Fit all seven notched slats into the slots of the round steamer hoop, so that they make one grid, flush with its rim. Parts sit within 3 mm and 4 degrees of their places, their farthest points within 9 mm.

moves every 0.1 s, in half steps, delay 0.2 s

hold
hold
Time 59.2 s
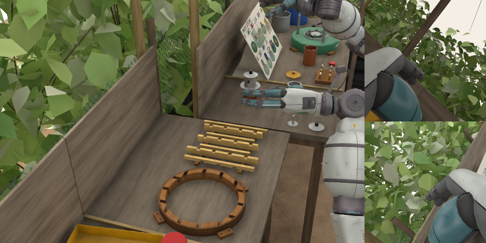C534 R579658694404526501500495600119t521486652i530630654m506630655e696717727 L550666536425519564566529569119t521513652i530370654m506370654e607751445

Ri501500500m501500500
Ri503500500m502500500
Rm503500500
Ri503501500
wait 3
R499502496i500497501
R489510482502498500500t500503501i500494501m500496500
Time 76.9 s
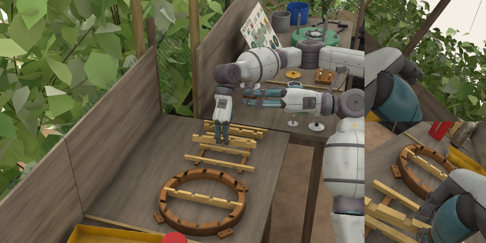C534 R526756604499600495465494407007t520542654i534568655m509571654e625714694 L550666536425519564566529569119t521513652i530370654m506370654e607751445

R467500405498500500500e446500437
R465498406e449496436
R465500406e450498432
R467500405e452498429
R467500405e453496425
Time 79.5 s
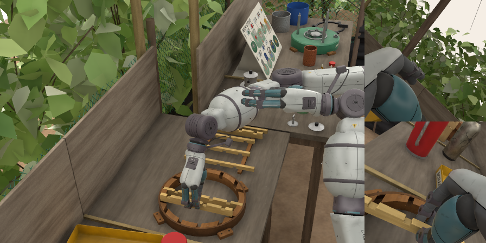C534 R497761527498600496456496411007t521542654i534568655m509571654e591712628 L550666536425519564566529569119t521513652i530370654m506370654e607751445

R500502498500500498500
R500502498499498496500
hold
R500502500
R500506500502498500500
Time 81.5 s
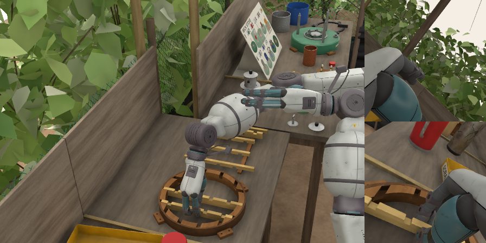C534 R497769527500600496457496410006t521543653i535568655m509571654e591716626 L550666536425519564566529569119t521513652i530370654m506370654e606751445

hold
hold
R500506500t502510497i498495498m500496498
R500502500t500501500i500500501m500499500
R500500500t500499500i500501500m500501500
R498494500
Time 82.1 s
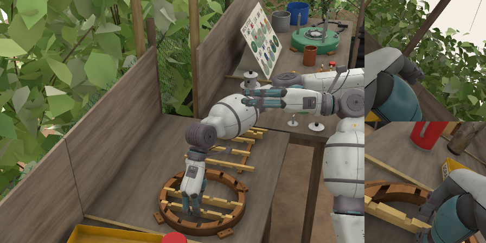C534 R497769527500600496457497410008t521542653i535569656m509571654e591716626 L550666536425519564566529569119t521513652i530370654m506370654e607751445

R498480500t500500499i500501499m500501500
R501462504t500500499m500501500e498474507
R510448524t500496500i500505500m500505500e502468533
R518444549500498500500t500492500i499511499m500508499e508472558
R528456573i499512499m500508499e516484583
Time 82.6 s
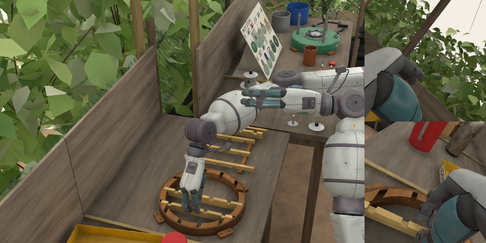C534 R498762528500600496457497410012t521540653i535571655m509574655e591712629 L550666535425519564566529569119t521513652i530370654m506370654e607751445

R533472593498498500500t500496500i499508499m500505500e524492599
R535484603t501500500e532498605
R537492602500496498500t500501500e536504598
R539500602e539508591
R537500602500498498500e542508589
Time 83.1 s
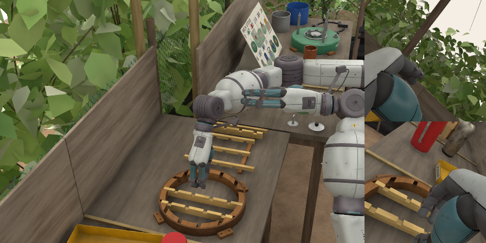C534 R507755553499600496459496409027t521534653i534582654m509582654e598710655 L550666536426519564567529569119t521513652i530370654m506370654e607751445

R538500604500498498500i500499500e548508587
R540502604e551508584
R539502602500496500500e552506580
R537502602e553506574
R537500602500498498500e556504571
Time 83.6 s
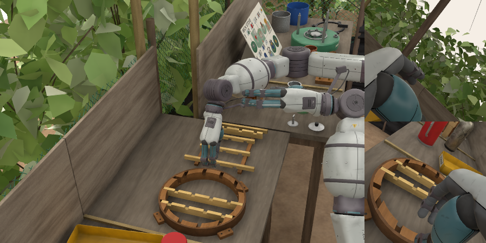C534 R517755580498600495461495408027t521534653i534581654m509582654e611712679 L550666536426519564567529569119t521513652i530370654m506370654e607751445

R538500604500498498500e560506568
R538502604e561502565
R537502602500498498500e560502560
R537502602500496498500e561502555
R537502602e564504552
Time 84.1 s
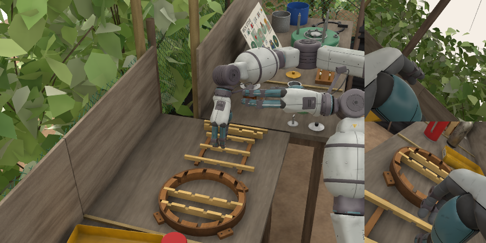C534 R528755608498600495462494408027t521534653i534581654m509582654e628713697 L550666536426519564567529569119t521513652i530370654m506370654e607751445

R537504602500498500500e563504548
R537510600e562502545
R532514589500498500500e552498537
R526522574
R518526549
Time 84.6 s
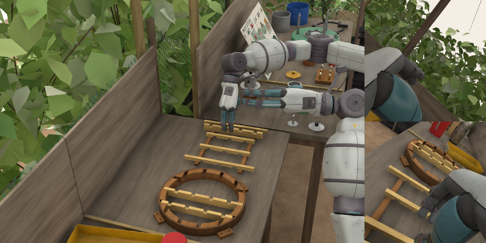C534 R538756635498600494464494407027t521534653i534581654m509582654e645713710 L550666536426519564567529569119t521513652i530370654m506370654e607751445

R509526527501498498500
R503516512
R500506502
hold
hold
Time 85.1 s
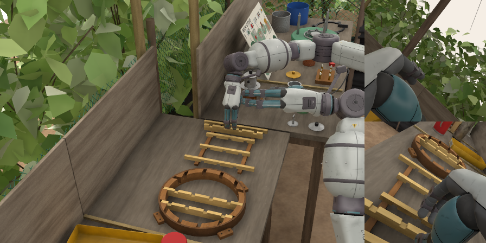C534 R540761642499600495465495406027t521534653i534581654m509582654e649715713 L550666536425519564566529569119t521513652i530370654m506370654e606751445

R500512500t500501500m500499500
R500522500t500504500i500496500m500495500
R500528500500500502500
R500526500t500504500m500495500
R500520500t500503500i500496500m500495500
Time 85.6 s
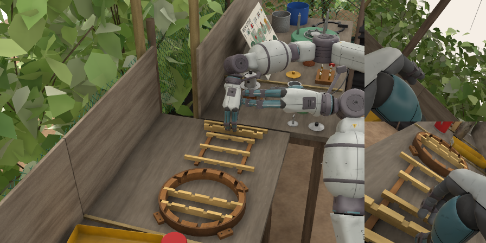C534 R540765642498600495465495406020t521537653i534578654m509578654e650716713 L550666536425519564566529569119t521513652i530370654m506370654e606751445

R500512500t500503500m500495500
R500506500t500503500i500496500m500495500
Rt500503500i500496500m500495500
Rt500504500i500496500m500498500
Rt500499500i500496500m500501499
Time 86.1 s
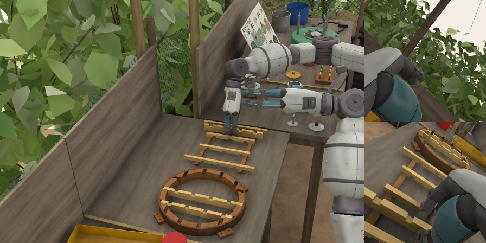C534 R540768642498600495465495406011t521541653i534573654m509571655e650718712 L550666536425519564566529569119t521513652i530370654m506370654e606751445

Ri500496500m500501499
R500498500t500503499i500499500m500497499
R500486500t501510498i499499499m500494499
R497472497t501514496i499497498m500493498
R493458481i499496498e486480495
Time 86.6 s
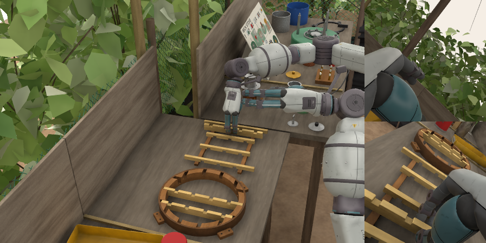C534 R541767642498600495465495406009t522541653i534571655m509570654e650718713 L550666536425519564566529569119t521513652i530370654m506370654e606751445

R487454462i499494498e474478488
R477460438500502498500m499494497e459486477
R470474419t500511497e446494466
R465484408e441498459
R465490406e440500455
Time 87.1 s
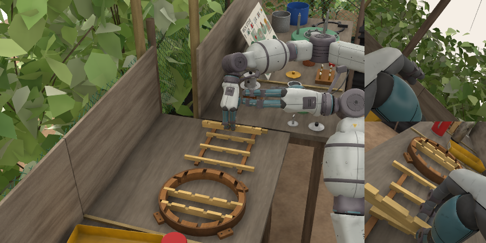C534 R536757629499600495464495407007t522543653i534571654m509570654e641714708 L550666536425519564566529569119t521513652i530370654m506370654e607751445

R467498405e441500453
R467498405e443498450
R467500405e444500448
R465500406498500500500e443500444
R465500406e445500441
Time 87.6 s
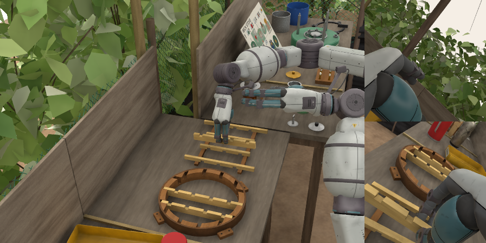C534 R526756604499600495464495407007t522542653i534571654m509570654e625713694 L550666536425519564566529569119t521513652i530370654m506370654e607751445

R467500407e448496441
R467500407
R467498405500502500500
R467502405
R466504410e456498428
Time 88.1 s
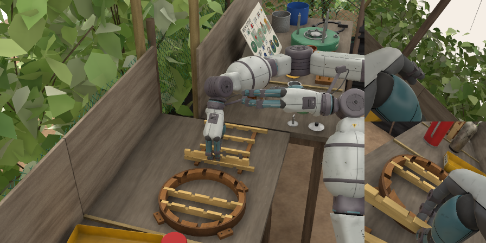C534 R517756578500600494464495407007t522542653i534571654m509570654e610713676 L550666536425519564566529569119t521513652i530370654m506370654e607751445

R470508421e464496437
R476510434e472500445
R483514457e485506465
R492516477e494508483
R498510492
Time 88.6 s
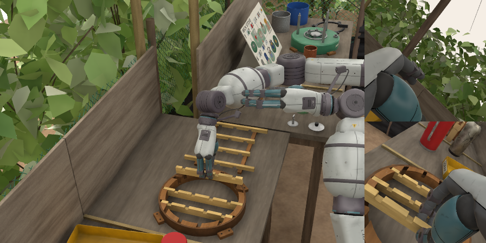C534 R509759558500600494464495407007t522542653i534571654m509570654e600713659 L550666536425519564566529569119t521513652i530370654m506370654e607751445

hold
hold
R500500500
hold
R500504500
R500506500498498500500
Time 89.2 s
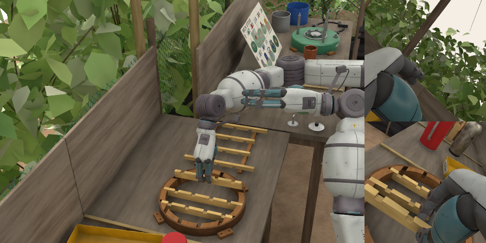C534 R509760557500600494464494407007t522542653i534571654m509570654e600714658 L550666536425519564566529569119t521513652i530370654m506370654e607751445

R502506500498494500500
R502502501498490500500
R500500500498492500500
hold
hold
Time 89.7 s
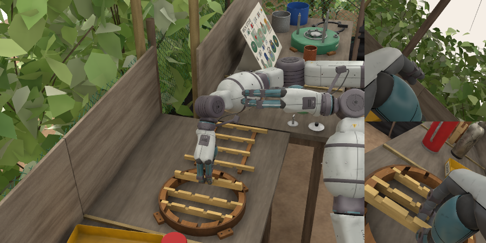C534 R509761557500600493468493405007t522542653i534571654m509570654e600716658 L550666536425519564566529569119t521513652i530370654m506370654e607751445

hold
R500504500
R500506500502500500500
R500508500
R500506500
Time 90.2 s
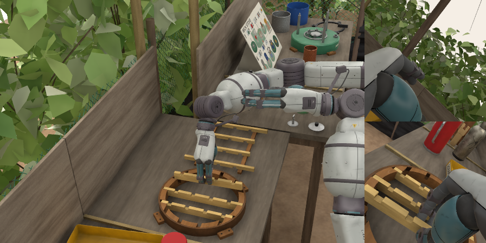C534 R509762557500600493469493405007t522542653i534571654m509570654e600716658 L550666536425519564566529569119t521513652i530370654m506370654e607751445

R500508500
R500506500
hold
R500504500
hold
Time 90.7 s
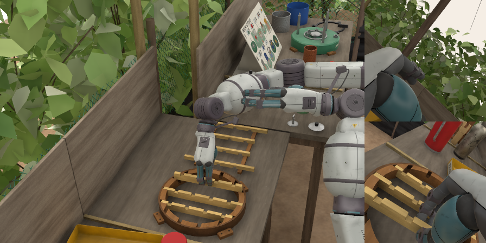C534 R509763557500600493469494405007t522542653i534571654m509569654e600717657 L550666536425519564566529569119t521513652i530370654m506370654e607751445

hold
R500510500t500513496m500493497
R500520500t501516495i499493497m499491496
R500528500t501517495
R500532500i499493498
R500532500e500508498
R500526500
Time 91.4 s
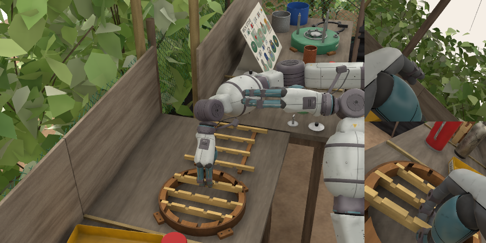C534 R509766557499600493469493405006t521543653i534570654m508569654e601719657 L550666536425519564566529569119t521513652i530370654m506370654e607751445

R500520500
R498516500
hold
hold
R498508500t501512496i499495498m500493497
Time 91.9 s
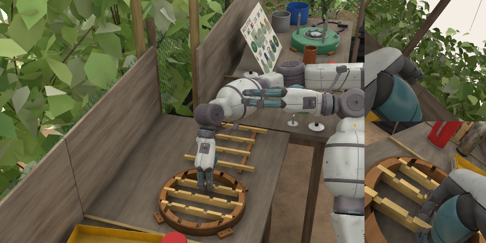C534 R509770557499600493469493405006t521543653i534570654m508569654e601720657 L550666536425519564566529569119t521513652i530370654m506370654e607751445

R498504500t500504499i500498499m500498499
R498500500t500499500i500501500m500501500
R500494500
R500480500i500501500m500501500
R501462504t500499500i500501500m500501500
R513448519t500497500i500503500m500503500
R526446539500502500500t500494500i500508500m500508500e518470547
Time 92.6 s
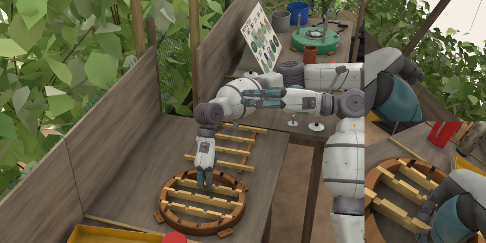C534 R509767557500600493469494405010t522541653i534572654m509571654e600718658 L550666536425519564566529569119t521513652i530370654m506370654e607751445

R538456565t500494500i500509500m500509500e534474572
R549474583500502500500m500507500e548488585
R555494590500504500500e557500591
R556506587e560504586
R550522576502502500500m500501500
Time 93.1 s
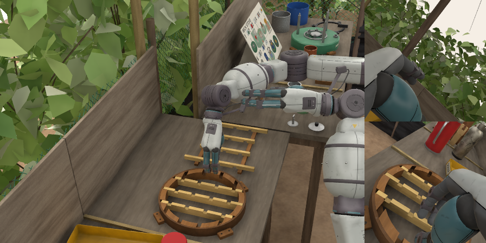C534 R519756572498600494467493406026t521534653i534581654m509581654e611713677 L550666536426519564567529569119t521513652i530370654m506370654e607751445

R538532563
R524536539
R511532518500502498500
R503522503
hold
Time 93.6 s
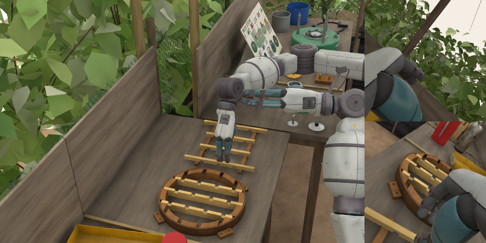C534 R529762588498600494465494406027t521534653i534582654m509582654e621717690 L550666536426519564567529569119t521513652i530370654m506370654e607751445

hold
hold
R500510500t500503500i500497500m500497500
R500522500t500505500i500495500m500496500
R500528500m500496500
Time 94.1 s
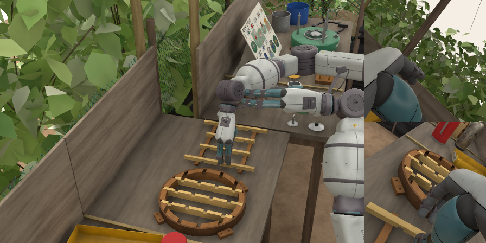C534 R529765589498600494465494407026t521534653i534581654m509581654e621718690 L550666536425519564566529569119t521513652i530370654m506370654e607751445

R500526500t500504500i500495500m500496500e502504501
R500520500t500504500i500495500m500496500
R500512502t500504500i500495500m500496500
Rt500504500i500495500m500496500
Rt500504500i500495500m500496500
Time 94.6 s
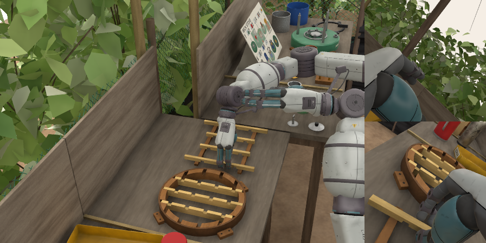C534 R529771589498600494465494407012t522541653i534573655m509575654e622720690 L550666536425519564566529569119t521513652i530370654m506370654e606751445

Rt500499500i499500500m500496500
Rt500502499i499498499m500500499
Rt500507498i499497499m500499499
R500500500t501512496i499494498m500497498
R500488500t501513496i499494498m500495498
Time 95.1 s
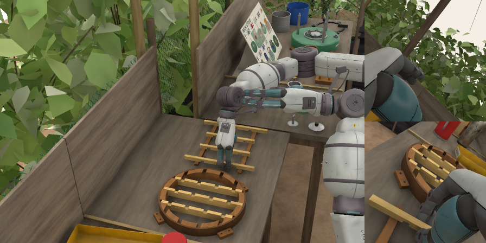C534 R529771589498600494465494407009t522542653i534571655m509572654e622720690 L550666536425519564566529569119t521513652i530370654m506370654e606751445

R500474498500502500500
R497466495500510500500t501511497
R493466487500522500500
R484470477500530500500
R477472466500534500500
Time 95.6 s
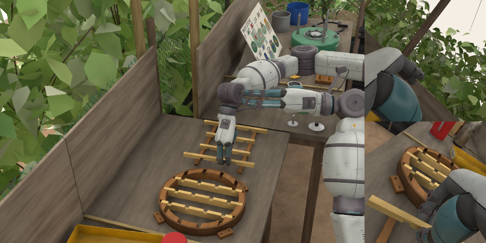C534 R528765588498600494457494410007t521544653i534571655m509572654e621717690 L550666536425519564566529569119t521513652i530370654m506370654e606751445

R472480462500534500500e479470480
R471484458500534502500
R471490458500536502500
R471494456500536502500
R469496456500536502500
